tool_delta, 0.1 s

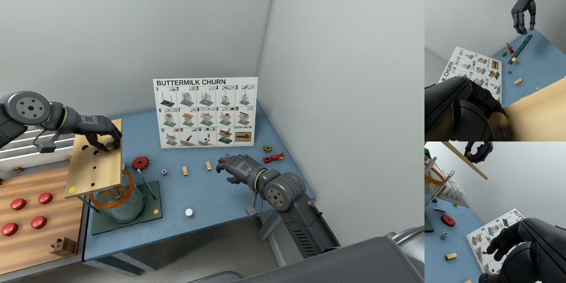R 39 536 296, -29 91 30, -64 -42 65, 25, tips 12 20 104, 20 59 106, 5 58 106, -8 34 55, -18 33 50. L -284 451 338, 0 100 0, -87 0 -49, 11, tips 13 -25 104, 19 -50 105, 5 -48 105, -9 -36 47, -18 -35 43. Base. Camera 738, 0 79 62, 100 0 0

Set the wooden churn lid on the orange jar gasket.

R500500501500500500501r500500499l500500499 L499503499500500489489t501485495i499509497m500506497r500500500l500500500 B500500500
